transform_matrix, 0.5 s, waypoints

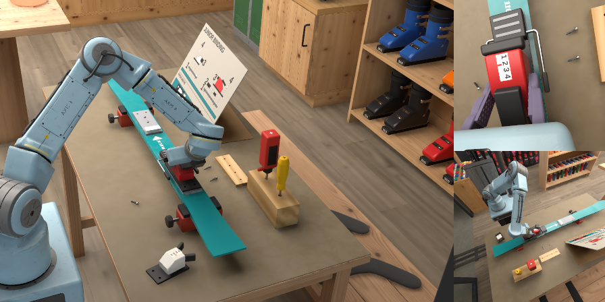R 562 201 114, 0 61 -79, 100 0 0, 45. Base. Camera 38 -1106 1069, 37 75 -55, 91 -41 5
matrix: -0.001 1.000 -0.002 0.562 0.791 0.002 0.612 0.201 0.612 -0.001 -0.791 0.114; gripper: 0.045
base: 0.000 0.000 0.000

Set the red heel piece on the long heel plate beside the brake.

matrix: -0.001 1.000 -0.003 0.563 0.790 0.003 0.613 0.201 0.613 -0.002 -0.790 0.113; gripper: 0.061
